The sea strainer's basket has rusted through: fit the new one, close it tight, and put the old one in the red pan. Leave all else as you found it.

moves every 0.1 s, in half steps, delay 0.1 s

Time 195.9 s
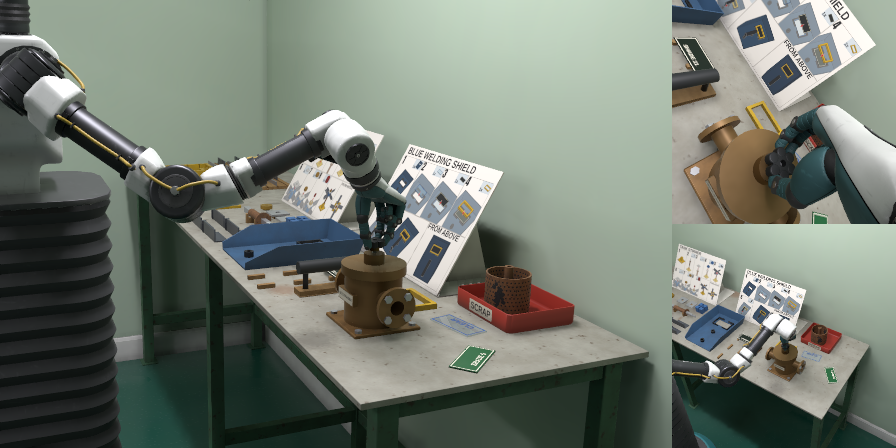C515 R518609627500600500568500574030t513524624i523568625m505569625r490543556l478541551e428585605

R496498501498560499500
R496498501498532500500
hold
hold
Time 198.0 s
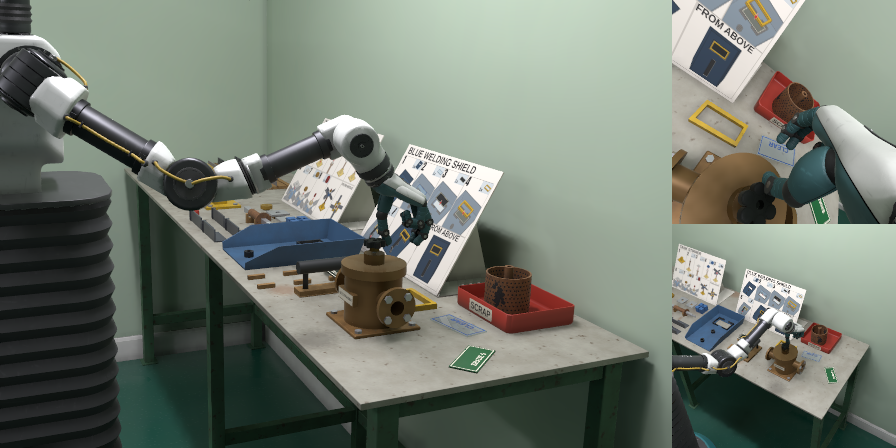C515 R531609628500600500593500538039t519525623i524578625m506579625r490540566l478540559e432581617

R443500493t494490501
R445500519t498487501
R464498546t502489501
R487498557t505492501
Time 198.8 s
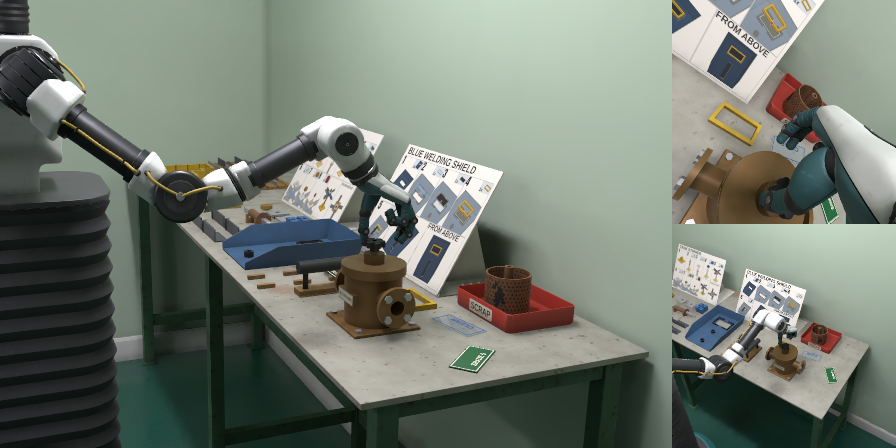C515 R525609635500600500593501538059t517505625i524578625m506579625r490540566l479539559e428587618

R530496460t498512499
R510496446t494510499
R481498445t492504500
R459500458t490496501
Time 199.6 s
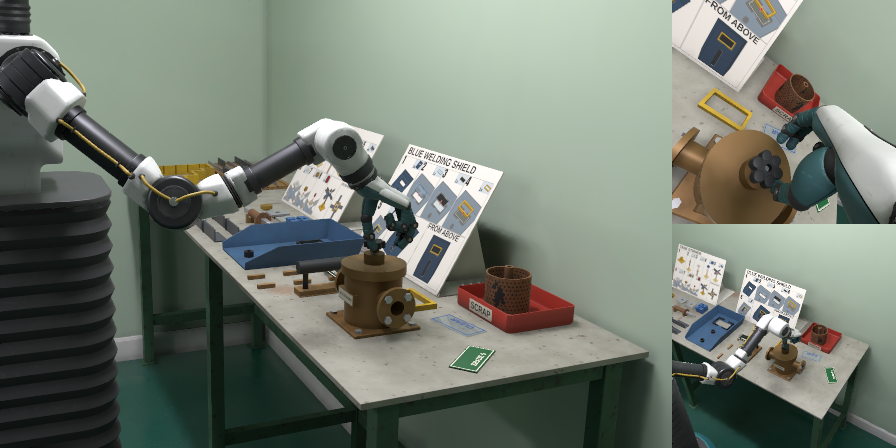C515 R522609625501600500593500538045t508518624i524578625m506579625r490540566l479539559e427588610

R511498555t507494501
R533498542t508500501
R545498516t507506500
R547496489t504510500
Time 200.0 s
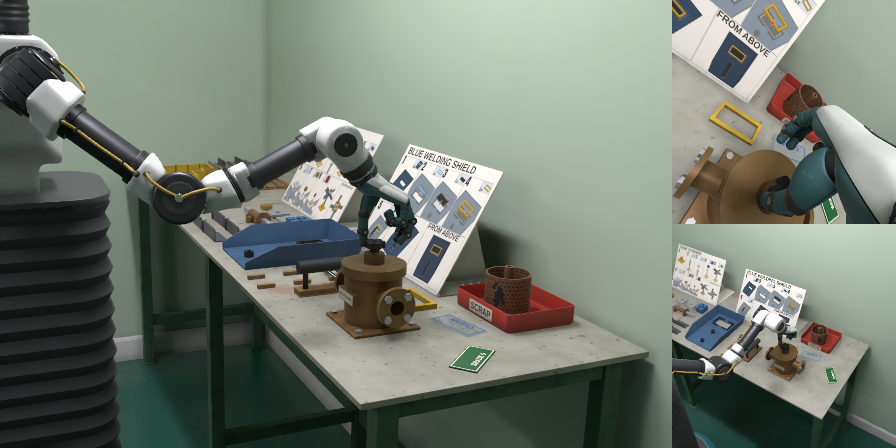C515 R525610634500600500592500538060t516504625i524578625m506579625r490540566l479539559e427588618

R534496463t499512500
R514496447t494511500
R487498444
R462500453t490498500
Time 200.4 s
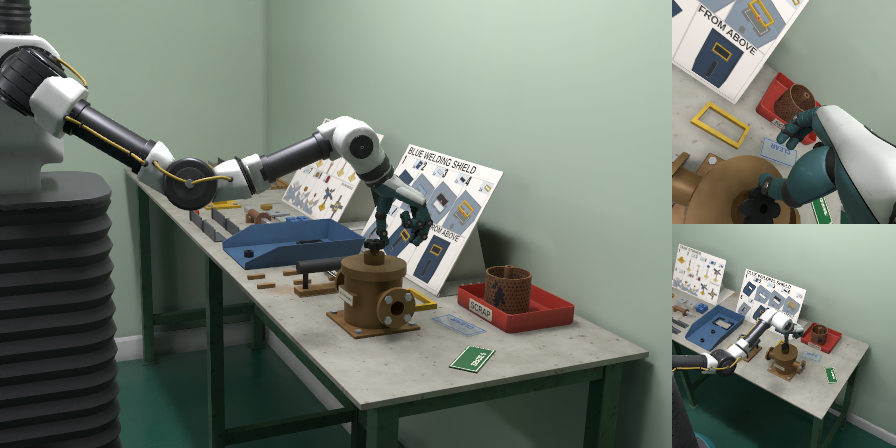C515 R531609631500600500593500538043t524521624i524578625m506579625r490540566l479539559e432581618

R444500478t491491501
R440500508t494486501
R456500539t499485501
R478498555t503490501
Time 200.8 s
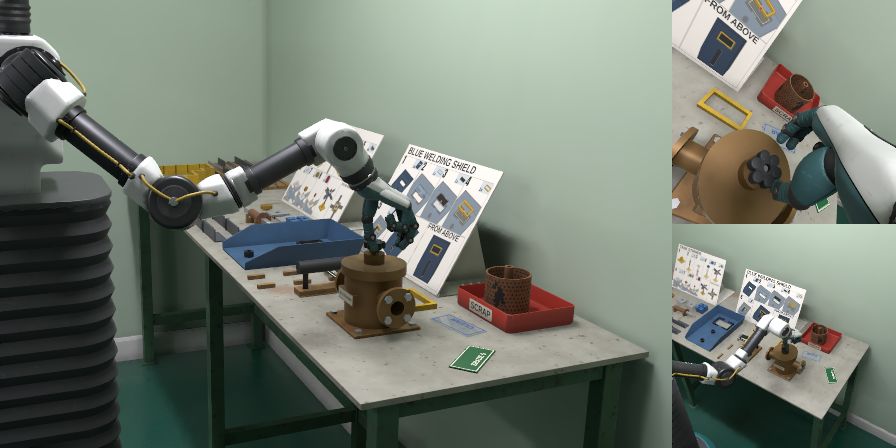C515 R522610625501600500592500538045t509519624i524578625m506579625r490540566l479539559e427588610

R507498554t506494501
R529498544t507500501
R543498518t507505500
R548496495t504509500
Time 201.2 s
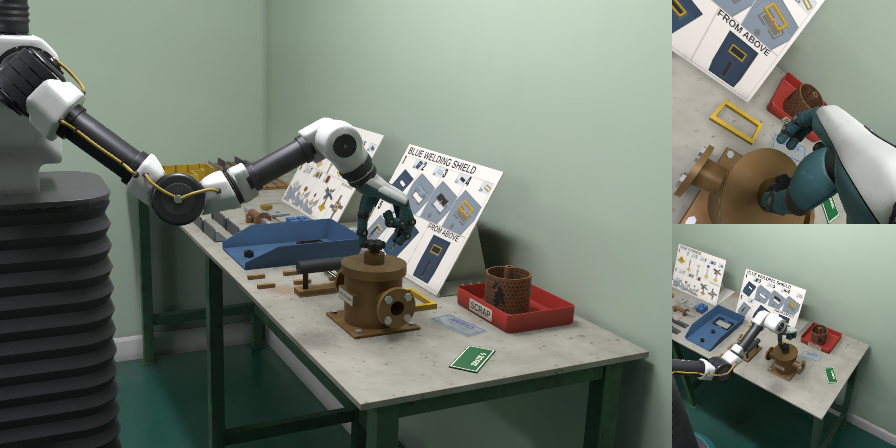C515 R524610634500600500592500538060t515504624i524578625m506579625r490540566l479539559e427588617

R537496466t500512500
R519496448t494511500
R491498443t492507500
R466498451t490499500
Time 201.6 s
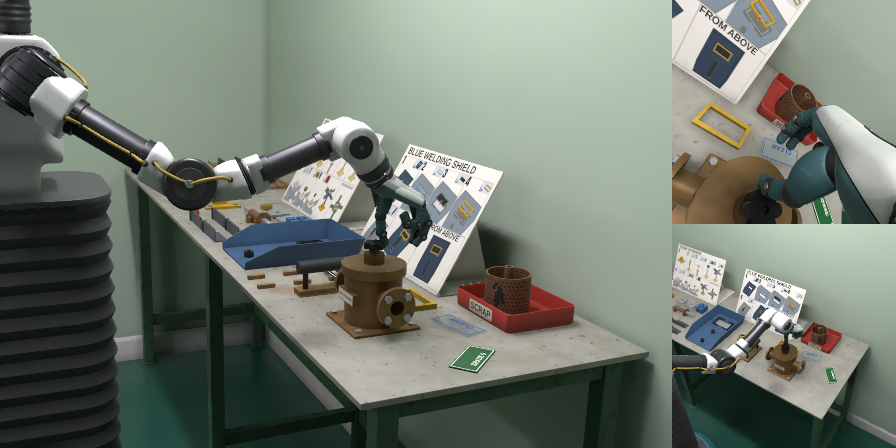C515 R531610630500600500593500538041t523523624i524578625m506579625r490540566l479539559e432581618

R447500476t491492500
R440500500t494487501
R450500504t499486501
R463500501t503489501
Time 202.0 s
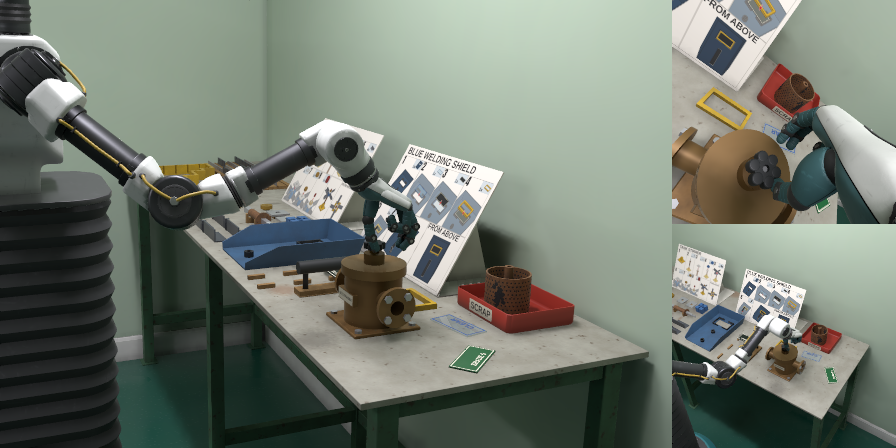C515 R523610624501600500592500538044t509520623i524578625m506579625r490540566l479539559e427588610

R478498503t505492501
R485498514500496500500t504500500
R491496514500480500500t503503500
R494498508500458500500
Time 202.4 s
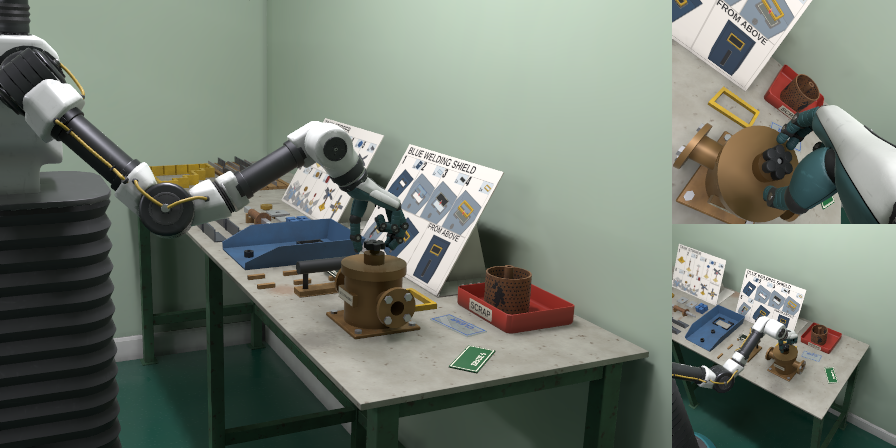C515 R519610626501600500592500540052t514512624i524578625m506579625r490540566l479539559e423592608

R498496500500430500500
R498496499500412500500
R498494500500414500500
R497494503502430500500
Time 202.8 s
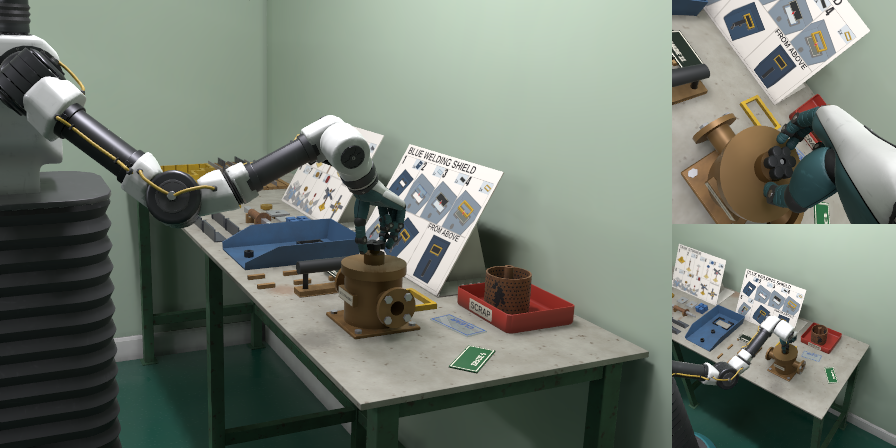C515 R519611626500600500563500578049t515514624i524578625m506579625r490540566l479539559e428586605

R497494503502458500500
hold
hold
hold
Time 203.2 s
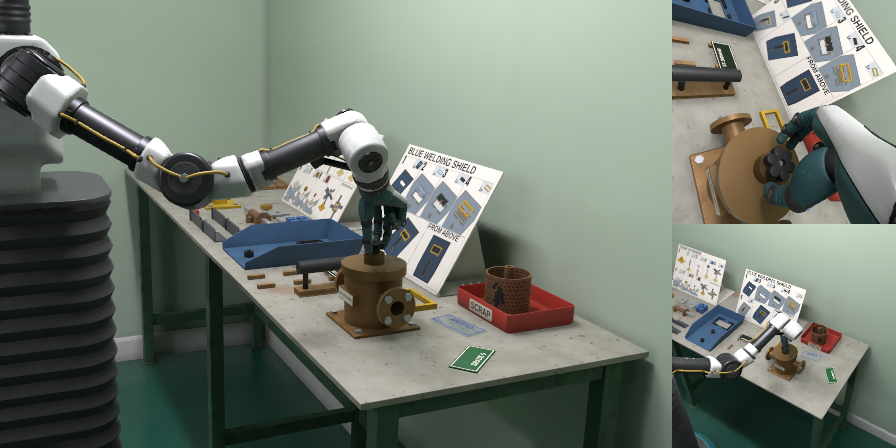C515 R519610627500600501541499591049t515514624i524578625m506579625r490540566l479539559e433577607

hold
hold
R496496501500484500500t500505500i500495500m500495500
R496496501500468500500
R497496503500472500500m500495500
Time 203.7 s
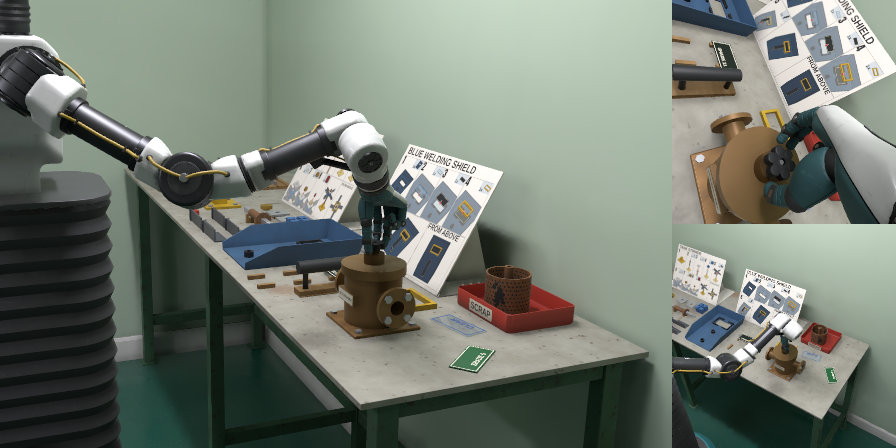C515 R519610626500600500541499591049t515515624i524578625m506579625r490540566l479539559e434576607

Rt500504500i500496500m500495500
Ri500496500m500495500
Rt500504500i500496500m500495500
Rt500504500i500496500m500495500
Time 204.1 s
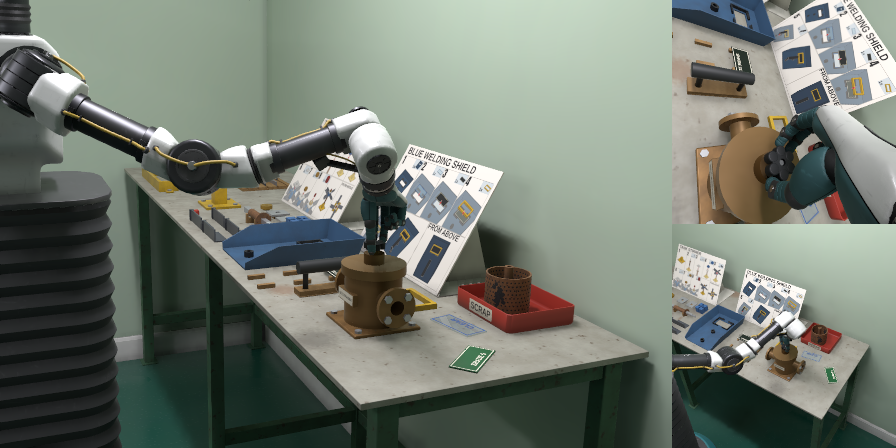C515 R519611627500600501527499596037t515520624i524572625m506572625r490540566l479539559e437572609

R496496501500502500500t501505499i500498499m500497499
R496496501498512500500t502520495i499491498m499490496r500500498l500501498
R496496499498530499500t504534488i498484495m499484493r500500497
R496496499500556498500t504537485i498482494m499482492l501500497
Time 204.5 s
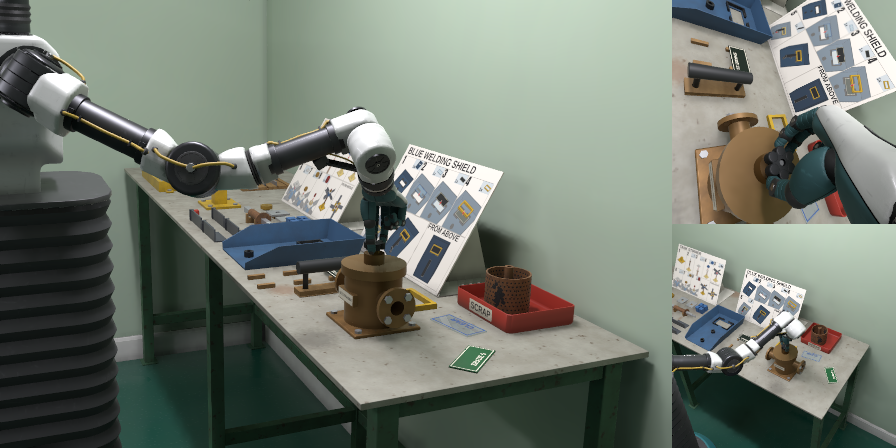C515 R519611627500600500529500596032t515522624i524569625m506569625r490540566l479539559e436573609

R496494499500578498500t504537485i497481494m499481492r500500497l501500498
R496494501500592500500t504536486m499480492r500500497l501500498
R496494501500598500500l500500498
R496496501500602500500t506536486r500500497l500500498
